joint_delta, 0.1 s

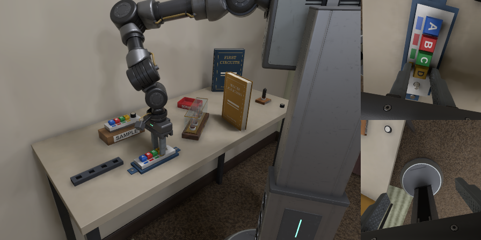R joints 119 6 -118 128 -54 9 -153, 379 -77 283, 0 0 -100, 0 -100 0, 110. L joints -8 83 -126 120 51 -27 33, -94 490 41, 0 -1 -100, 55 84 -1, 32. Torso joints 927. Camera -782 214 541, 85 24 -46, 27 -96 0

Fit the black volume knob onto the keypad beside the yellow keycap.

R500499500500500500501500 L500501500501500500499500
